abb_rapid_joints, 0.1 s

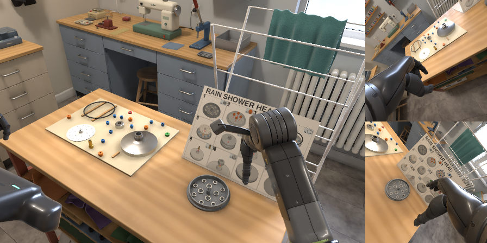R joints 109 48 -59 88 -101 95 -157, 559 -268 254, 0 0 -100, 97 23 0, 96, tips 15 -12 123, 21 106 124, 4 106 125, -13 107 122, -28 104 102. L joints 138 91 -86 112 96 -95 17, 375 436 217, 0 0 -100, -99 11 0, 20, tips 15 -22 124, 16 -71 125, 6 -43 75, -10 -40 66, -21 -39 59. Torso joints 192. Base. Camera 21 -301 748, 75 30 -58, 39 -92 3
T_ROB_R: MoveAbsJ [109.4,48.3,-59.3,87.6,-100.6,95.3,-156.5], vmax, fine, tool0;
T_ROB_R: g_MoveTo 96.0;
T_ROB_R: Set_thumb [14.9,-12.0,123.1];
T_ROB_R: Set_index [21.1,105.6,124.2];
T_ROB_R: Set_middle [4.0,106.3,125.3];
T_ROB_R: Set_ring [-12.5,106.7,121.6];
T_ROB_R: Set_little [-28.2,104.3,102.2];
T_ROB_L: MoveAbsJ [137.9,91.2,-85.9,112.2,95.9,-94.8,16.6], vmax, fine, tool0;
T_ROB_L: g_MoveTo 20.3;
T_ROB_L: Set_thumb [15.1,-21.9,124.4];
T_ROB_L: Set_index [15.6,-71.2,125.4];
T_ROB_L: Set_middle [5.7,-43.3,74.6];
T_ROB_L: Set_ring [-10.0,-40.3,66.2];
T_ROB_L: Set_little [-21.0,-38.8,59.3];
Set_torso [192.1];
Set_base [0.0,0.0,0.0];

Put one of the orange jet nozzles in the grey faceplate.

T_ROB_R: MoveAbsJ [110.1,48.8,-58.9,87.2,-100.0,96.1,-157.5], vmax, fine, tool0;
T_ROB_L: MoveAbsJ [133.4,97.6,-88.4,115.5,94.4,-87.7,11.2], vmax, fine, tool0;
T_ROB_L: g_MoveTo 16.5;
T_ROB_L: Set_thumb [15.1,-20.9,124.4];
T_ROB_L: Set_index [14.6,-69.2,125.3];
T_ROB_L: Set_middle [6.7,-43.3,74.6];
T_ROB_L: Set_ring [-10.1,-40.4,65.9];
T_ROB_L: Set_little [-20.7,-38.7,59.2];
Set_torso [188.8];
